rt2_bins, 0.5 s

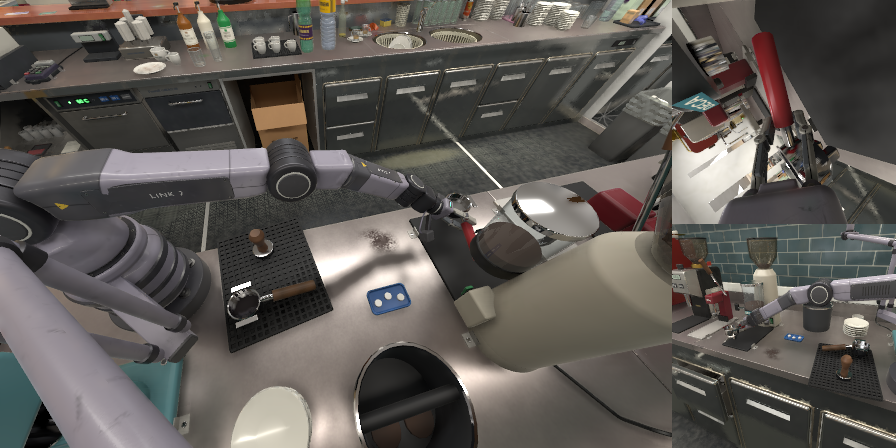R 516 -578 81, 34 -79 -51, -11 50 -86, 24. Camera 43 -463 557, 51 30 -81, 50 -86 0

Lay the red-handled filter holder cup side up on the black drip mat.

0 126 132 128 128 128 119 255
